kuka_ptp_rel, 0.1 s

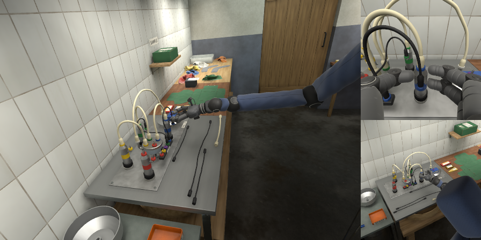R joints -3 40 8 94 0 -29 135, 835 -762 173, 88 -37 -29, -40 -91 -6, 24, tips 0 -24 158, 15 22 160, -15 23 160. Torso joints 939. Base. Camera 883 288 701, -8 -88 -47, -98 15 -12

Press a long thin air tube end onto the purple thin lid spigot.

PTP_REL {A1 -0.84, A2 0.61, A3 0.65, A4 0.89, A5 -1.31, A6 0.01, A7 0.57}
GRIP(24.6)
